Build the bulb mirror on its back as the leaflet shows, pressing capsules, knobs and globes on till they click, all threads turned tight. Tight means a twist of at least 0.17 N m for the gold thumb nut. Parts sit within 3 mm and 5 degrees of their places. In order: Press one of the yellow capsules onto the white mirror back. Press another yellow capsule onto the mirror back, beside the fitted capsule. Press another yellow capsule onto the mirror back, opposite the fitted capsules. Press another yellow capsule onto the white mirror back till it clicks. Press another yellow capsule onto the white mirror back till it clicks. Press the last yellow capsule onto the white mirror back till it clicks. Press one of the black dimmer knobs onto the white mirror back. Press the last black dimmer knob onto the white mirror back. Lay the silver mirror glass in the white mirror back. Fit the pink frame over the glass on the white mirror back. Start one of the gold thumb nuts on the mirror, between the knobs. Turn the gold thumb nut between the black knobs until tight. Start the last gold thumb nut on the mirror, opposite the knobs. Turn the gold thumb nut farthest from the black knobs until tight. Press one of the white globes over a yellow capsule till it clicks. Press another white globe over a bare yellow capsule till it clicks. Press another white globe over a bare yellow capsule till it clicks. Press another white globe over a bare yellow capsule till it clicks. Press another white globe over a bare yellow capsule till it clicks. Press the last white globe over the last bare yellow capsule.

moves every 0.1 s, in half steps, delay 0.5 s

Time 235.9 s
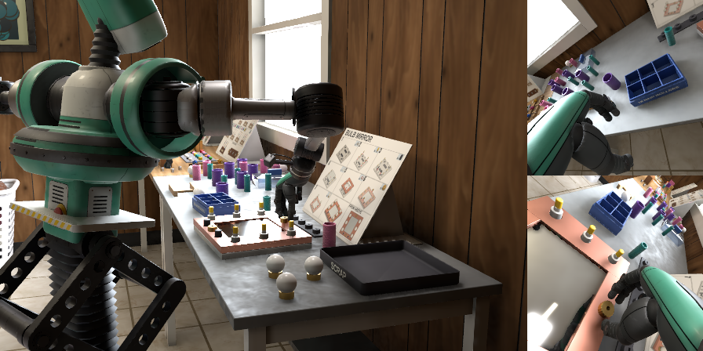C511 R515600633501600499451501587031t515524625i523570626m506570626r490540566l479539560e527526535 L414576696500600500420500440061t515491625i524415625m506416625r490459566l479461560e317518649

R498500500500390498500e443492614
R496502499500392498500
R498502500501396496500
R500502500499432496500
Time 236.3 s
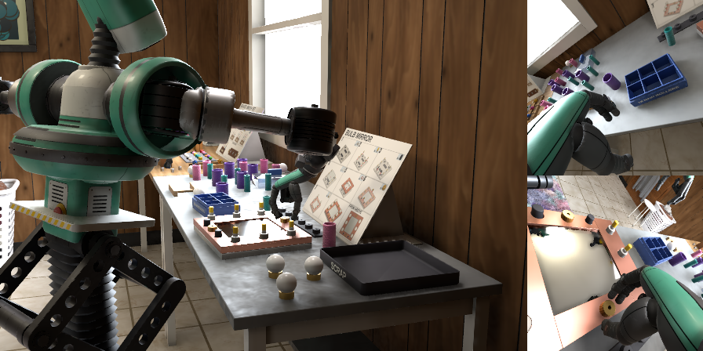C511 R515600633500600500406500534031t515524625i523570626m506570626r490540566l479539560e521532553 L414576696500600500420500440061t515491625i524415625m506416625r490459566l479461560e317519649

R502500500497472495500
hold
hold
hold
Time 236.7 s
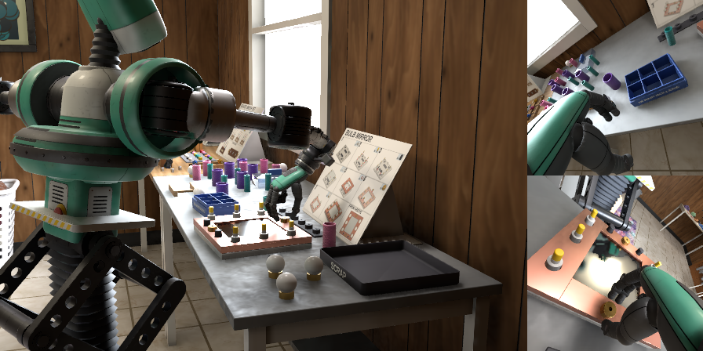C511 R514601632499600501410499456031t515524625i523570626m506570626r490540566l479539560e509532574 L414576696500600500420500440061t515491625i524415625m506416625r490459566l479461560e317519649

hold
Rt500506500i500494500m500494500
R502498499502502500500
Rt500506500i500494500m500494500
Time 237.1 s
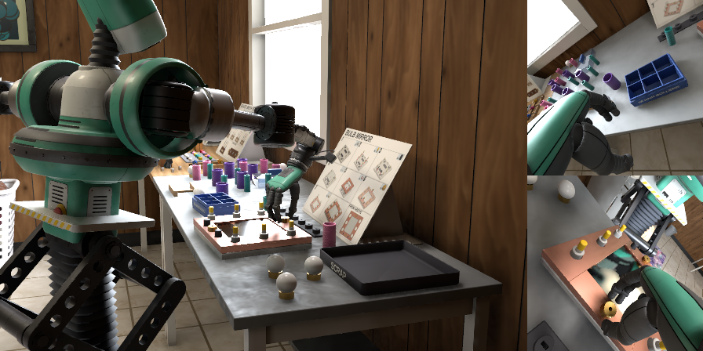C511 R514601632500600499422500438031t515524625i523570626m506570626r490540566l479539560e506532577 L414576696500600500420500440061t515491625i524415625m506416625r490459566l479461560e317519649

Rt500505500i500494500m500494500
Rt501500500i500499500m500494500
Rt501503499i500497499m500499499
R500500500500508500500t501511497i499494498m500497498r500500498l500501499
R502500500500522500500t501517495i499491497m500494496r500500497l500500497e511494486
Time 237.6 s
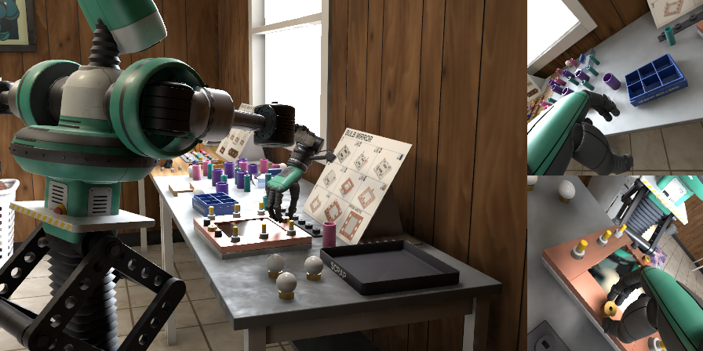C511 R515601632500600500421500438021t515528625i523565626m506565626r490540566l479539560e506532576 L414576696500600500420500440061t515491625i524415625m506416625r490459566l479461560e317519649

R502500500500556500500l501500497
R502498500500588500500m499493497r500500497l501500497
R504498499500604500500t503516495i498490497m499492497r500500497l501501497e565500404
R506498499500608502500t504518494i498489497m499491497
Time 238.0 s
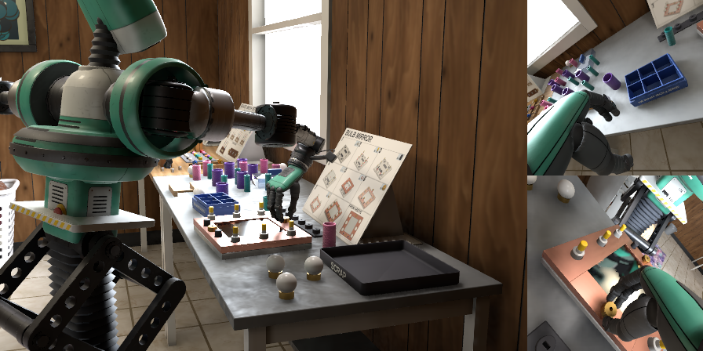C511 R515601632500600500421500439019t515529625i524564626m506562626r490540566l479539560e507532576 L414576696500600500420500440061t515491625i524415625m506416625r490459566l479461560e317519649

R506498499500608502500t504520493i498488496r500500497l500500498
R504498499500608500500l500500498e540486392
R504498499500608500500i497487496r499500497l500500498
R506498499500604500500l500501498e521464419
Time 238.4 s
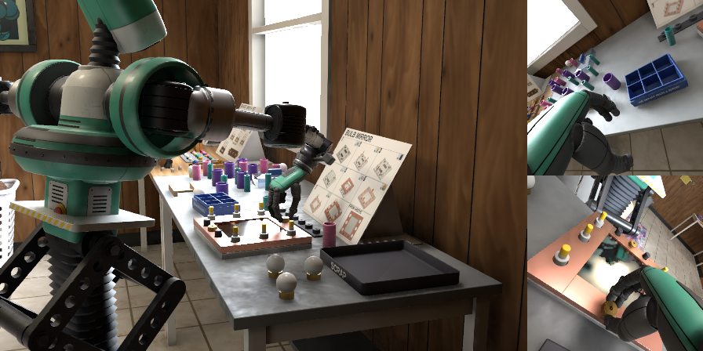C511 R515601633501600500402501482016t514531624i524563626m506562625r491540562l479539556e517532563 L414576696500600500420500440061t515491625i524415625m506416625r490459566l479461560e317519649

R506498499502590499500e514452448
R506498501502574499500i497486495r500501499l500501499
R506500501500564498500
R506500501500560498500
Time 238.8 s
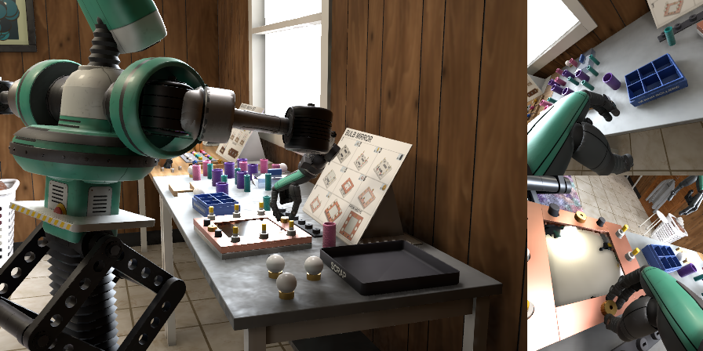C511 R515601632501600499418501557014t514532624i525564626m505560625r491540559l479540553e525529541 L414576696500600500420500440061t515491625i524415625m506416625r490459566l479461560e317518649

R506500501500560498500m501496498r500501499l500501499e500486490
R506500501500560498500
R506500501500560498500
R506500501500572498500t501520494r500502499
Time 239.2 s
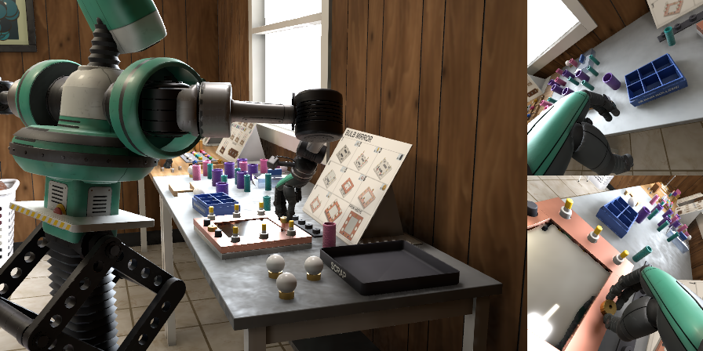C511 R515601632500600499467501594014t516532624i525564626m505558624r490541557l478541552e527520533 L414576696500600500420500440061t515491625i524415625m506416625r490459566l479461560e317519649

R506500501500588498500
R506500501500598498500
R504500501500604498500e489524563
R504500501500608498500t503521493m500498499
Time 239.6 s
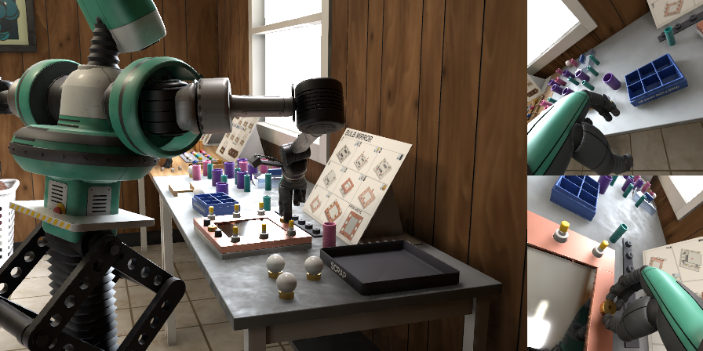C511 R515601632500600499509501600014t516532624i525563626m506558624r490542556l478542551e527519532 L414576696500600500420500440061t515491625i524415625m506416625r490459566l479461560e317518649

R504500501500608498500e476524587
R504500501499608498500
R502500500498608500500t507522493i498490497
R502500500498608500500e457530578
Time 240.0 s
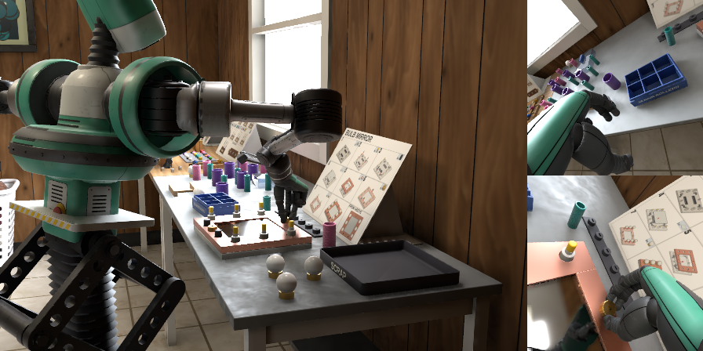C511 R514601632499600500567501574014t514530625i524562625m507558624r490543556l478542551e526525540 L414576696500600500420500440061t515491625i524415625m506416625r490459566l479461560e317518649

R502500500496608499500
R502500500496608499500e453512569
R502502500498608500500t509522493e456488566
R502500500498580500500
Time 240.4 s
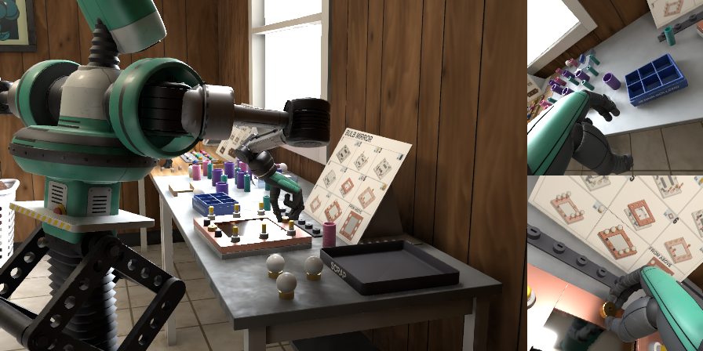C511 R514601632500600501600500504014t511530624i524561625m507558624r490543556l478542551e520531557 L414576696500600500420500440061t515491625i524415625m506416625r490459566l479461560e317519649

R502500500498538500500e485494521
R504500499
Rt509522493i497488496m499496499
Rt509520493
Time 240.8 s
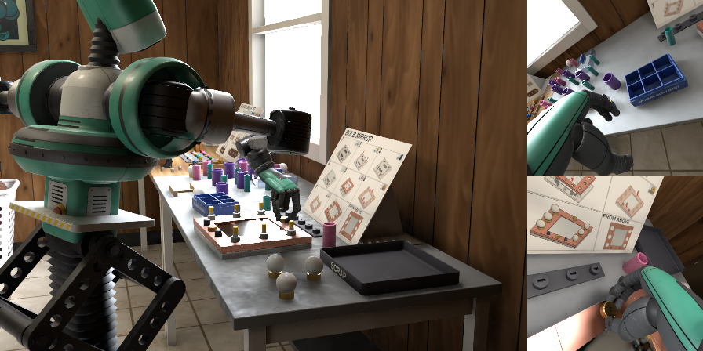C511 R514601632500600500573500432015t511530624i524561625m507559624r490543556l478542551e511533571 L414576696500600500420500440061t515491625i524415625m506416625r490459566l479461560e317518649

Rt504510497i499494498m500498499
R506500501t499500500i501500500m501501500
R506498501t499499500i501501500m501502500
R504494501t500499500i500502500m501502500
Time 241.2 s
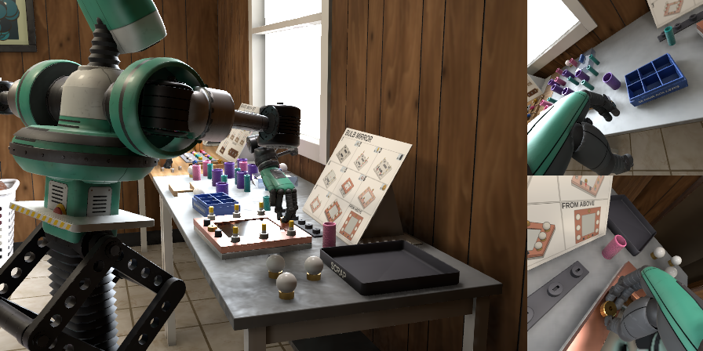C511 R514601632500600500553500415015t512531624i524562625m507559624r490543556l478542551e509532574 L414576696500600500420500440061t515491625i524415625m506416625r490459566l479461560e317519649

R504494501500472500500t501499500i500502500m500502500
R504496501502428500500t501498500i500504500m500503500
R504498499502400499500t502495500i500506500m500508500r500499502l500499501e540468454
R502498499500394498500t503495500i499505500m500508500r500498506l501498505
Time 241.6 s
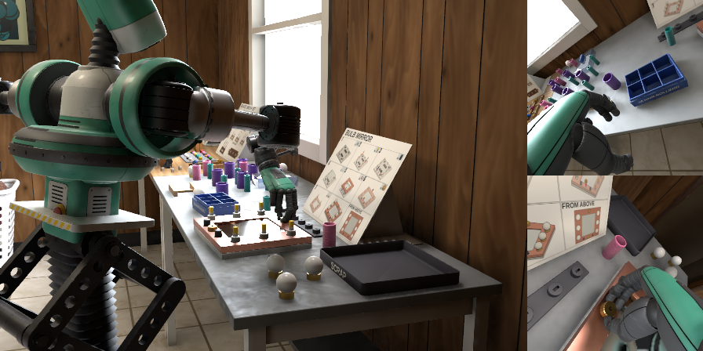C511 R514601632500600500552500415017t512529625i525563626m506560625r490543556l478542551e508532574 L414576696500600500420500440061t515491625i524415625m506416625r490459566l479461560e317519649

R502498499500394500500t502497500m500505500r500498504l500498504e541462440
R504500499500392500500t501500500r500497504l501499506
R504500501500392500500r500498504l500499504e539468423
R504500501500392500500l501499504
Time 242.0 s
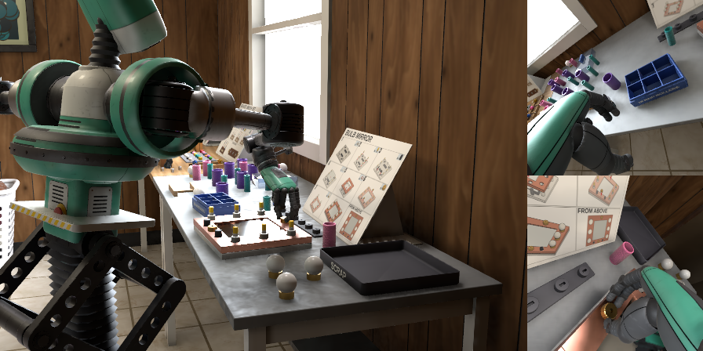C511 R515600632500600500578500438024t512526625i525566626m507564625r490543556l478542551e514528568 L414576696500600500420500440061t515491625i524415625m506416625r490459566l479461560e317519649

R504498501502394500500t500502500l500500502e525474418
R504498501502394500500r500500502
R504498501502394500500r500501501e514476433
R502502500500394502500r500501501
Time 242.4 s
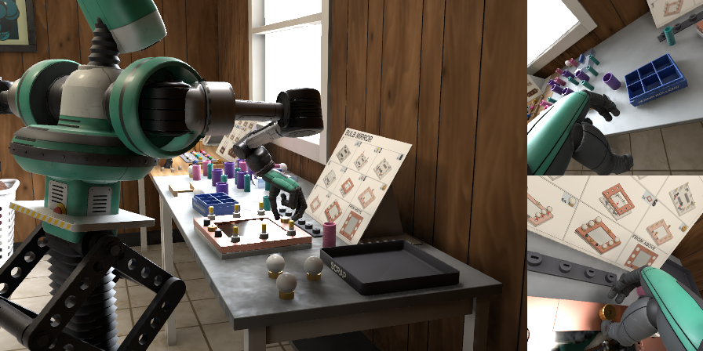C511 R515600632500600500599500513033t515522625i524570626m507570625r490540561l479540557e522521554 L414576696500600500420500440061t515491625i524415625m506416625r490459566l479461560e317519649

R501498502500408502500e499458487
R503494505504432501500
R503494505504450501500
R501498502500454502500
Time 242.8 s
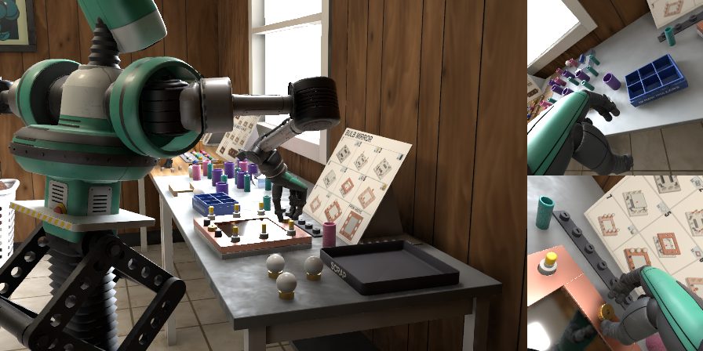C511 R515600632501600499560500580032t515524625i524570626m507570625r490539565l478539559e527516538 L414576696500600500420500440061t515491625i524415625m506416625r490459566l479461560e317519649

R501498502500452502500e504534491
R500500502500446502500e507572477
R500500498502438500500e504586484
R500498498502434500500e498580501
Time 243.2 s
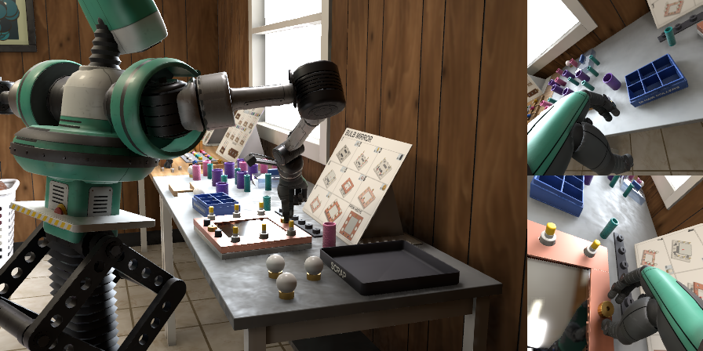C511 R515600632501600500503500600031t515524625i524570626m507570625r490540565l479539560e526509537 L414576696500600500420500440061t515491625i524415625m506416625r490459566l479461560e317519649

R500498500502422500500
R496500501502406500500
R495498503502394500500
R496498501500390500500
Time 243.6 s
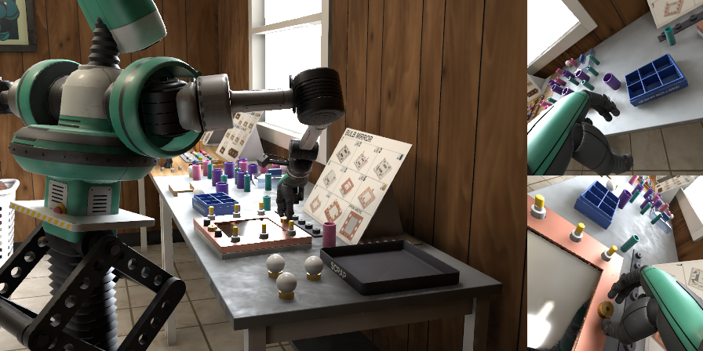C511 R515600633501600499466501594031t515524625i524570626m507570625r490540565l479539560e527520535 L414576696500600500420500440061t515491625i524415625m506416625r490459566l479461560e317518649

R496500501500390500500e455504613
R496502499500392498500
R498502500500392498500e435490610
R498506500499392496500
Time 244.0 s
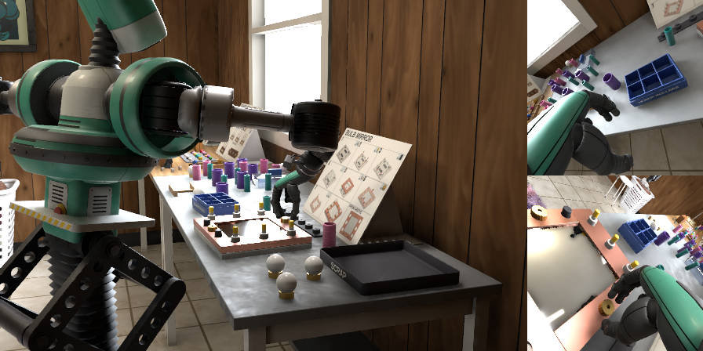C511 R515600633501600501418500557031t515524625i524570626m507570625r490540565l479539560e524531545 L414576696500600500420500440061t515491625i524415625m506416625r490459566l479461560e317519649

R500502502499418496500
R500500500499462496500
R502498499499490496500
hold
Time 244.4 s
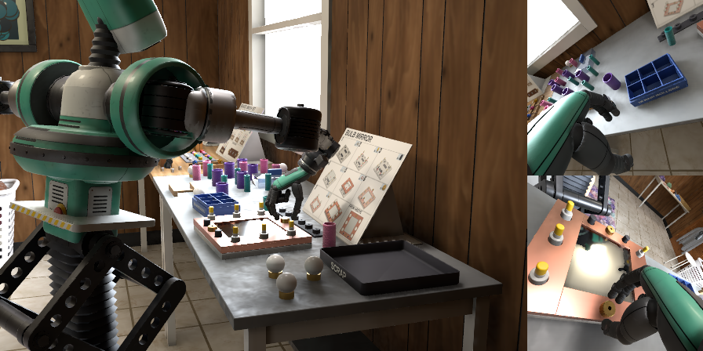C511 R515601632499600501402499481031t515524625i524570626m507570625r490540565l479539560e513532568 L414576696500600500420500440061t515491625i524415625m506416625r490459566l479461560e317519649

hold
hold
Rt500505500i500496500m500497501
Rt500506500i500494500m500496501
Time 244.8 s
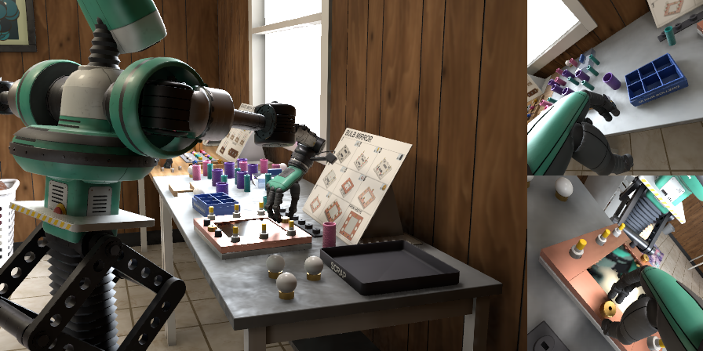C511 R515601633500600500421500438031t515524625i524570626m507570625r490540565l479539560e506532576 L414576696500600500420500440061t515491625i524415625m506416625r490459566l479461560e317519649

R500500498t500506500i500494500m500495500
Rt500506500i500494500m500494500
Rt500501500m500494500
Rt501500499i500499499m500494499
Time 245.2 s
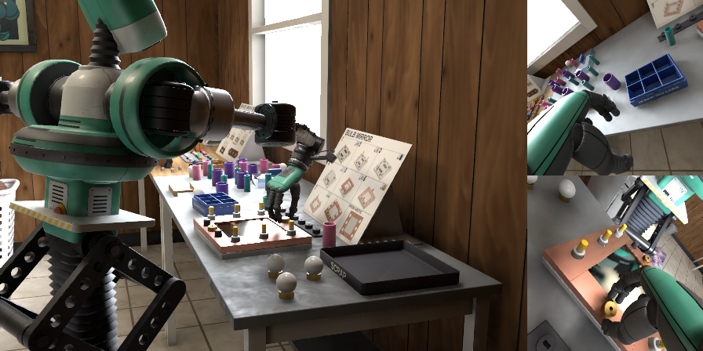C511 R515601633500600500422500438031t515524625i524570626m507570625r490540565l479539560e506531577 L414576696500600500420500440061t515491625i524415625m506416625r490459566l479461560e317519649

R500500500500508500500t501505499i500496499m500498499
R502500500500524500500t501513497i499493498m499496498r500500499l500500499
R502500500498556500500t502519495i498490498m499494497r500500497l501500497
R504500501498588501500i498490497e553498430
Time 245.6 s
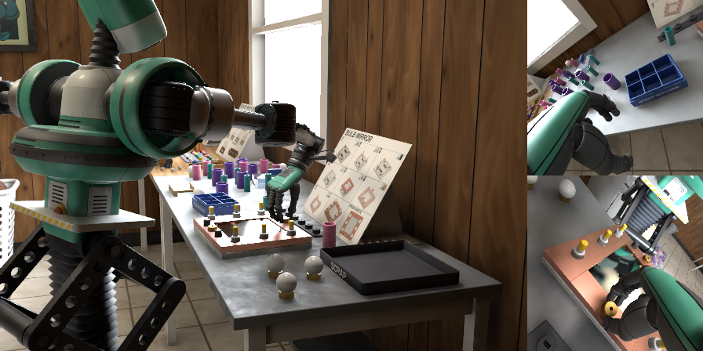C511 R515601632501600500421501438019t514529625i524564626m507563626r490540565l479539560e506531577 L414576696500600500420500440061t515491625i524415625m506416625r490459566l479461560e317519649

R504498501500602502500t503518495i498489497m500493497r500500497l501501497
R504498501500606500500t503519494i498488496m500492497r500500497
R504498501500608500500t503520493i497487496m500491496l500500498e551492389
R504498501500608500500t503521493r500500497l500500498
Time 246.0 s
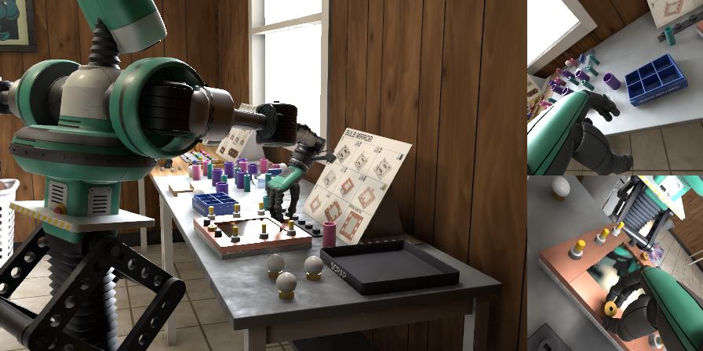C511 R515601633501600500414501449017t514530625i525563626m506562626r490540565l478539559e510532573 L414576696500600500420500440061t515491625i524415625m506416625r490459566l479461560e317519649

R506498501500606498500i497486495l500500498e529476400
R506500501502604499500t502521493r499501497l500501498e521464417
R506500501502588499500
R506500501502572499500e507452471
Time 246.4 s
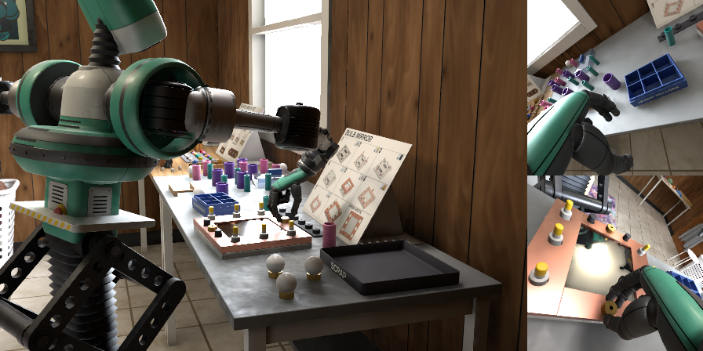C511 R515601632501600499402501521016t515532625i525564626m506562625r491540561l479540555e522531552 L414576696500600500420500440061t515491625i524415625m506416625r490459566l479461560e317519649

R508500502500564498500r500501499l500501498
R508500502500560498500e501460496
R508500502500558498500e501484494
R508500502501558496500t500522492m499493497r500502499e501502494
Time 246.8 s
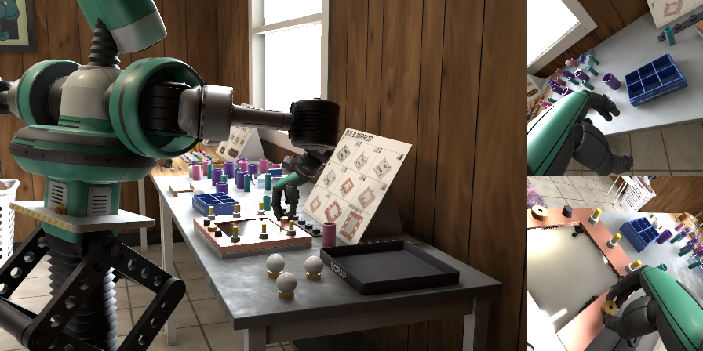C511 R515601632500600499445501583015t516532625i525563626m506561625r490541558l479541553e527524535 L414576696500600500420500440061t515491625i524415625m506416625r490459566l479461560e317518649

R508502502501560496500
R508502502499572498500
R510500500499588498500
R510500500499600496500
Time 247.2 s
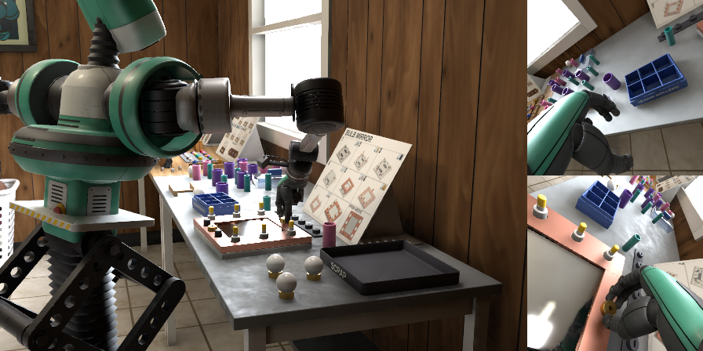C511 R514601632499600499488501599015t516531625i525563626m506560625r490541557l478542551e527517533 L414576696500600500420500440061t515491625i524415625m506416625r490459566l479461560e317519649

R508502500499604496500e487522565
R504500501499606496500t504523492m500498499e481518580
R504500501499608496500
R504500501499608498500e467530587
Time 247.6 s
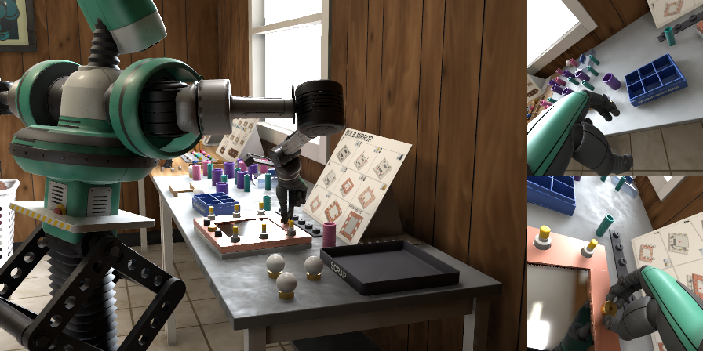C511 R514601632498600499536502593015t514531625i525562626m506560624r490543556l478542551e527521534 L414576696500600500420500440061t515491625i524415625m506416625r490459566l479461560e317519649

R504500501497608497500t509522492
R502500500497608497500
R502500500496608499500t511523492e455530572
R500500500496608499500e455508570
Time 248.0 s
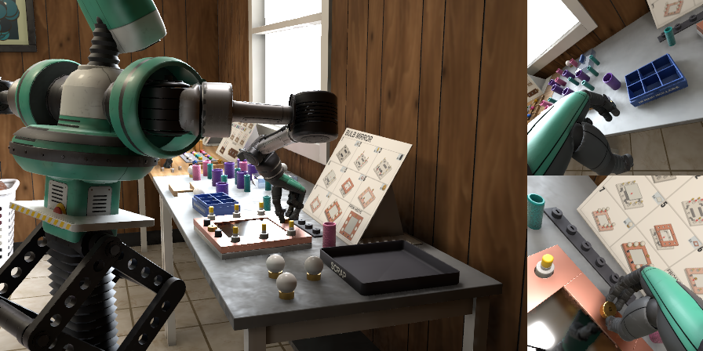C511 R514601632499600500590501543013t510531624i524561625m506558624r490543556l478542551e524527549 L414576696500600500420500440061t515491625i524415625m506416625r490459566l479461560e317519649

R500500500496606499500e455486568
R502500500496580499500
R504498501498538500500t511522493
hold
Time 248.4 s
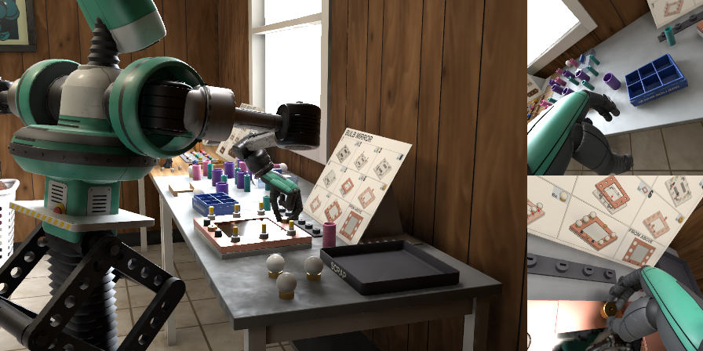C511 R514601632500600501594501465013t509531624i524561625m505558624r490543556l478542551e515533564 L414576696500600500420500440061t515491625i524415625m506416625r490459566l479461560e317518649

hold
R504500499
Rt505510497i498494498m500498499
R504498501t499500500i500499500m500501500
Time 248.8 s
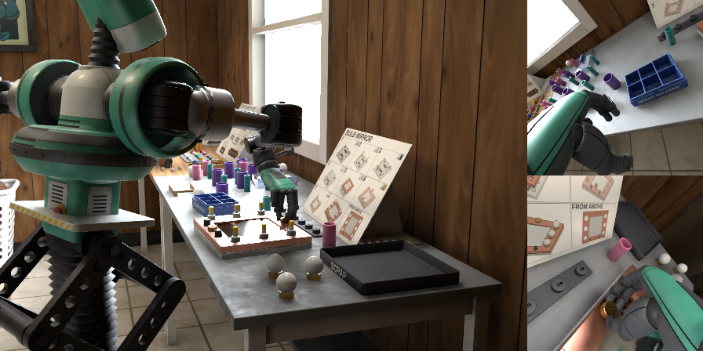C511 R514601632500600500554500416013t511532624i525562625m505559624r490543556l478542551e508532574 L414576696500600500420500440061t515491625i524415625m506416625r490459566l479461560e317518649

R504496501t499499500i500501500
R504492501500492500500t500499500i500501500m500502500e504488501
R504494501500456500500t501498500i500502500m500502500e518476484
R504496501500414498500t501497500i500503500m500503500
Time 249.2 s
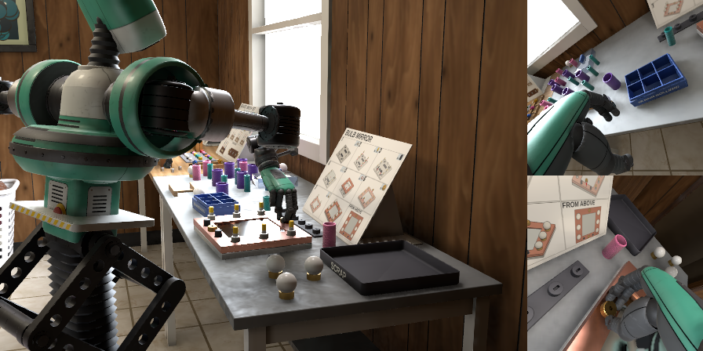C511 R514601632500600500553500415014t512532624i525562625m505559624r490543556l478542551e508532574 L414576696500600500420500440061t515491625i524415625m506416625r490459566l479461560e317518649

R504498499500394498500t503493500i500506500m500508501r500499502l500499501
R502498499500392500500t503495500m501509501r500498506l501498505e542462444
R502498499500394500500t503498500i499503500m501505501r500498504l500498504
R504498501500394500500r500497504l501498504e539464429
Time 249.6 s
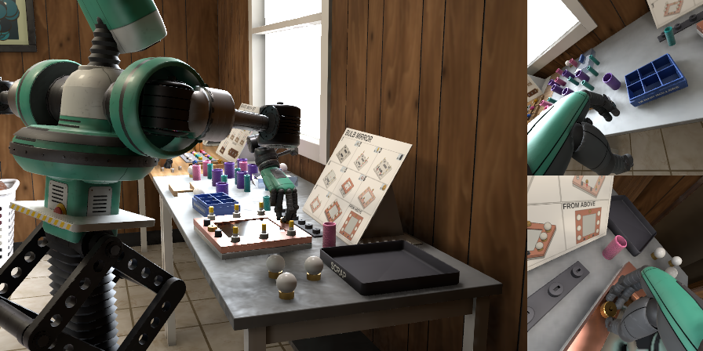C511 R515601632500600500557500418019t510529624i524564626m505562624r490543556l478542551e510530573 L414576696500600500420500440061t515491625i524415625m506416625r490459566l479461560e317519649

R504500501500392500500r500498504l500499504
R504500501500392500500e532474415
R504498501502392500500l500500503
R504498501502394500500r500501501e518476422
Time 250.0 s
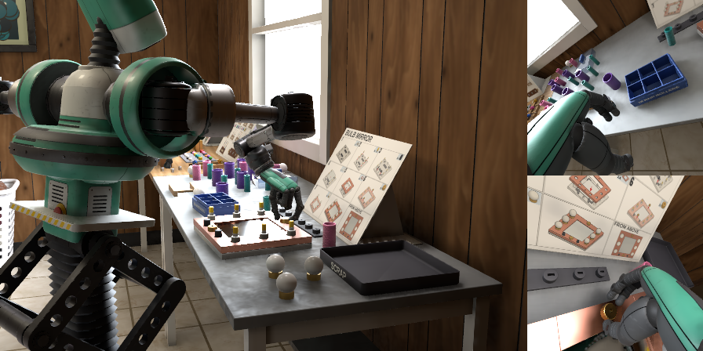C511 R515600632500600500598500481032t514523625i524570626m506570625r490541560l479540554e519523561 L414576696500600500420500440061t515491625i524415625m506416625r490459566l479461560e317518649

R504500501500396500500r500501501
R501500502500398502500r500501501e501456469
R503498503501418502500r500500501
R505494505501442502500e493458511
